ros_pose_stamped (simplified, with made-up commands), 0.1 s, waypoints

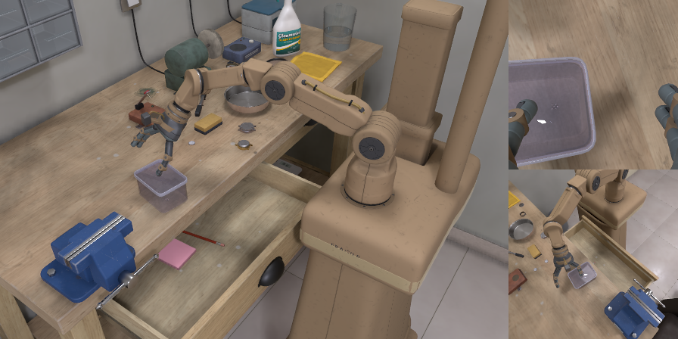R 243 -497 248, 51 -34 -79, -29 -93 21, 94, tips 0 -52 123, 10 56 123, -10 56 123. Camera 912 282 1007, -64 -44 -63, -57 82 -1
pose: {position: {x: 0.2428, y: -0.4967, z: 0.2483}, orientation: {x: 0.939, y: -0.109, z: 0.289, w: 0.148}}
gripper: {position: 0.0939}
thumb: {thumb_x: 0.0000, thumb_y: -0.0520, thumb_z: 0.1230}
index: {index_x: 0.0097, index_y: 0.0563, index_z: 0.1231}
middle: {middle_x: -0.0097, middle_y: 0.0564, middle_z: 0.1234}

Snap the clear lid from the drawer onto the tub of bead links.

pose: {position: {x: 0.2574, y: -0.4707, z: 0.2797}, orientation: {x: 0.942, y: -0.099, z: 0.285, w: 0.149}}
gripper: {position: 0.0844}
thumb: {thumb_x: 0.0000, thumb_y: -0.0498, thumb_z: 0.1223}
index: {index_x: 0.0097, index_y: 0.0474, index_z: 0.1232}
middle: {middle_x: -0.0097, middle_y: 0.0493, middle_z: 0.1235}
